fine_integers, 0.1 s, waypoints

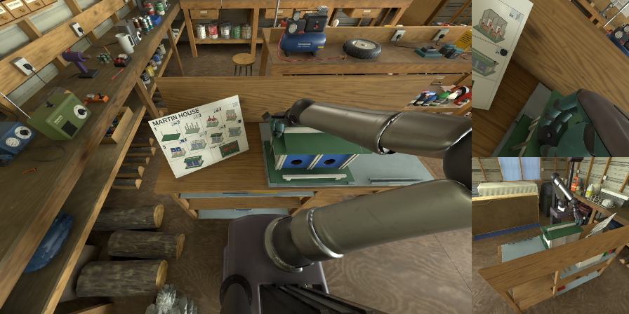R 497 -29 207, -1 0 -100, 100 5 -1, 19, tips 10 29 123, 25 62 125, 5 63 125, -10 43 56, -22 42 51. Base. Head 0 56. Camera 12 152 729, 56 0 -83, 0 -100 0
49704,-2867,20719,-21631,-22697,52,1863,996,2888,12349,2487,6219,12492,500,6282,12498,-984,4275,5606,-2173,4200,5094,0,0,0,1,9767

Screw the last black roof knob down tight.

49704,-2780,20863,-22789,-21591,-32,468,2386,5949,11135,2129,4782,11993,530,4759,11827,-1001,4258,5565,-2103,4112,5176,0,20,4,-60,9782
